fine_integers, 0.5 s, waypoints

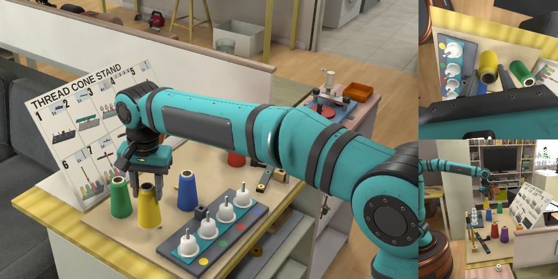R 695 188 150, 0 1 -100, 64 76 1, 42. Camera -101 484 820, 73 -42 -53, -50 -87 0
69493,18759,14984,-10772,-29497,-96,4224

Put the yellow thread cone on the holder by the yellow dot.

60484,14411,21300,-10758,-29490,-79,3339
